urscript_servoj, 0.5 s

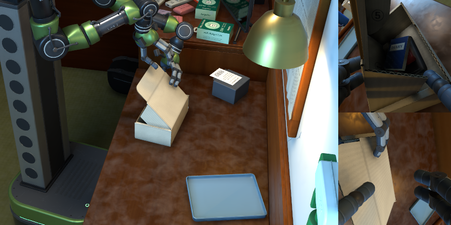R joints -44 -1 110 7 -111 46, 410 45 951, 55 5 -83, 83 -3 55, 48, tips 0 -34 145, 12 32 147, -12 32 147. L joints 8 -2 77 27 -100 -60, 413 99 815, 18 -85 -50, -72 23 -65, 73, tips 0 45 146, 12 -44 146, -12 -45 147. Torso joints 733. Base. Camera 916 -1475 1955, -23 76 -61, 94 33 4
servoj([-0.7623, -0.0175, 1.9221, 0.1266, -1.9449, 0.8048]) # right
rq_move(157) # right
set_thumb([0.000, -0.034, 0.145]) # right
set_index([0.012, 0.032, 0.147]) # right
set_middle([-0.012, 0.032, 0.147]) # right
servoj([0.1470, -0.0288, 1.3354, 0.4689, -1.7422, -1.0552]) # left
rq_move(108) # left
set_thumb([0.000, 0.045, 0.146]) # left
set_index([0.012, -0.044, 0.146]) # left
set_middle([-0.012, -0.045, 0.147]) # left
set_torso([0.733])
set_base([0.000, 0.000, 0.0000])

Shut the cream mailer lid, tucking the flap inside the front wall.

servoj([-0.8725, -0.0699, 1.9018, 0.0478, -1.8728, 0.8805]) # right
set_thumb([0.000, -0.033, 0.145]) # right
set_index([0.012, 0.032, 0.146]) # right
set_middle([-0.012, 0.032, 0.146]) # right
servoj([0.1494, -0.0310, 1.3248, 0.4675, -1.7196, -1.0717]) # left
rq_move(90) # left
set_thumb([0.000, 0.056, 0.145]) # left
set_index([0.012, -0.039, 0.146]) # left
set_middle([-0.012, -0.046, 0.147]) # left
set_base([0.000, 0.000, -0.0001])
